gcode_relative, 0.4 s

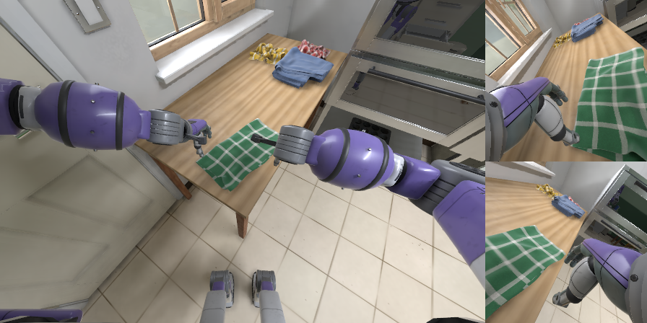R 454 -131 901, 7 5 -100, 87 -49 4, 68, tips 15 5 124, 21 88 125, 4 89 125, -13 89 122. L 497 137 898, 3 -5 -100, -99 15 -3, 69, tips 15 -5 125, 21 -89 125, 4 -89 126, -13 -89 122. Base. Head 0 57. Camera 133 0 1353, 54 0 -84, 0 -100 0

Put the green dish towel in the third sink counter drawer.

T1 G91 G1 X11.6 Y22.8 Z-8.0 A1.2 B-0.2 C-2.7 S76.2
T1 M100 (thumb) 0.3 -3.2 0.1
T1 M100 (index) 0.1 4.4 0.3
T1 M100 (middle) 0.0 3.0 0.0
T1 M100 (ring) -0.1 2.7 0.1
T2 G91 G1 X28.0 Y-31.9 Z-8.8 A-1.0 B1.0 C-13.9 S78.1
T2 M100 (thumb) 0.0 4.0 0.0
T2 M100 (index) 0.0 -4.2 0.1
T2 M100 (middle) 0.0 -4.2 0.0
T2 M100 (ring) 0.0 -4.1 0.1
